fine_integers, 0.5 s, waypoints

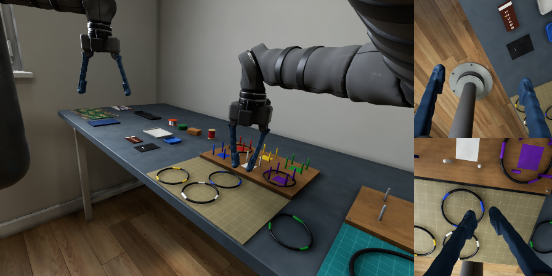R 556 -127 67, 0 0 -100, 7 -100 0, 22. L 480 338 210, 1 0 -100, 64 -77 0, 124. Camera 58 -290 301, 83 47 -31, 51 -86 8
55559,-12732,6713,31384,1082,38,2200,48004,33769,20985,29510,10670,71,12400

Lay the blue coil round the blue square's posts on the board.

55550,-12095,1346,31354,1722,-8,2253,48010,33768,20988,29511,10669,73,12400
